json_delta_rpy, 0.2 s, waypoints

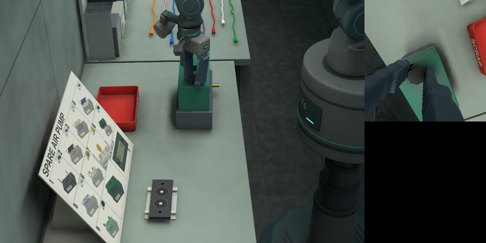R 519 -80 177, 0 0 -100, 51 -86 0, 29. Camera 965 1348 1146, -22 -77 -60, -95 30 -2

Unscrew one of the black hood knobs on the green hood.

{"arm": {"position": {"x": 5.1, "y": 5.3, "z": -0.3}, "rotation": {"roll": 0.4, "pitch": 0.4, "yaw": 27.0}, "grip": 0.01}}
